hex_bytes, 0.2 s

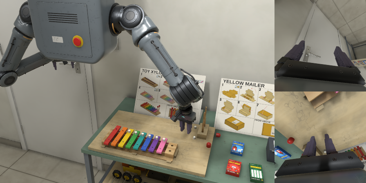R 240 862 1211, 8 99 12, -78 -1 62, 30. L -476 631 1595, -12 88 46, -97 0 -23, 94. Base. Camera 944, -1 46 89, 100 3 0

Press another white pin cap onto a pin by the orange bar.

71C6AF8847F77BD782AEB800800800800800800000800800800
